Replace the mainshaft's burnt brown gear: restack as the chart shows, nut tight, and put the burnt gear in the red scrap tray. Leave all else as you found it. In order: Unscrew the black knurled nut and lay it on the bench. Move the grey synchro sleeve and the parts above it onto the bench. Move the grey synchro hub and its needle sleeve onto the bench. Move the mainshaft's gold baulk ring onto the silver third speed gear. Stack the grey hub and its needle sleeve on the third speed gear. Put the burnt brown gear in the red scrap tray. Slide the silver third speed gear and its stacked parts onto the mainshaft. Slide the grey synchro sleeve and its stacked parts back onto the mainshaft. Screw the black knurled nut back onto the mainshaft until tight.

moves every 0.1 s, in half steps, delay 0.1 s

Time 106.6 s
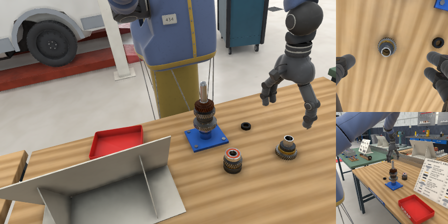C536 R575609392500600499461501592119t500426677i515567678m485568678e478482420

R419402539t500508500i500488500m500488500e414432528
R416408542t500508500i500488500m500488500e411438529
R410414544t500509500i500495500m500489500
R401428548t500509500i500495500m500495500
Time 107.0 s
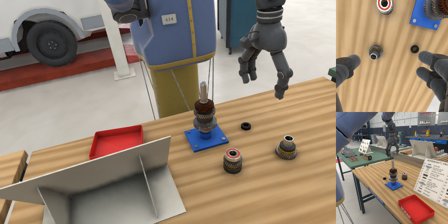C536 R557589400501600499461501592095t500436677i515552678m485554678e458466426

R392446553t500510500i500496500m500496500
R386472554t500510500e389478527
R386494556t500499500m500497500
R398520551t500506499i500492499m500492499
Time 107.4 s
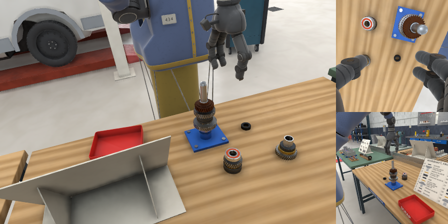C536 R534579411501600499461501592079t500447677i515548678m485549678e433458432

R416544542t500501500i500499500m500499500
R451566525t500510500i500495500m500495500e464532482
R482580511t500502500i500504500m500504500e498538469
R499586504i500503500m500503500e515546461
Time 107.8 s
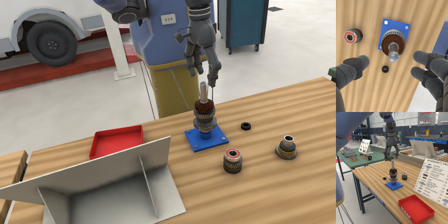C536 R518590418501600500461501592070t500452677i515544678m485544678e417462432

R501586502e515550461
R499582502e513550464
R499574504
R501554504
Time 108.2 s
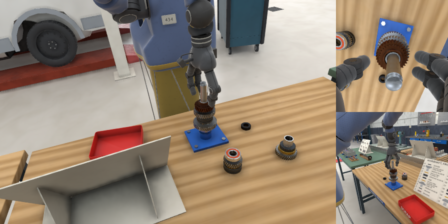C536 R518611418500600500461499592074t500451676i515548678m485547678e422474423

R502532501
R502514501
R501502504
hold
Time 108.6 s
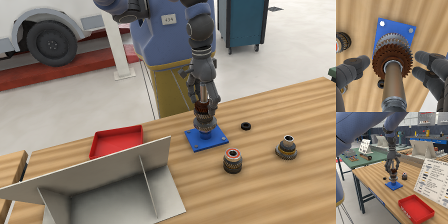C536 R518616418500600500461500592074t500451676i515548678m485547678e423477421

hold
Rt500504500i500496500m500496500
Rt500505500i500495500m500495500
Rt500505500
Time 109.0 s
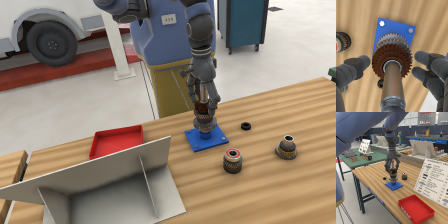C536 R518616418500600500461500592071t500452676i515546678m485546678e422477421

Rt500505500i500495500m500495500
Rt500505500i500495500m500495500
Rt500505500i500495500m500495500
Rt500499500i500495500m500495500
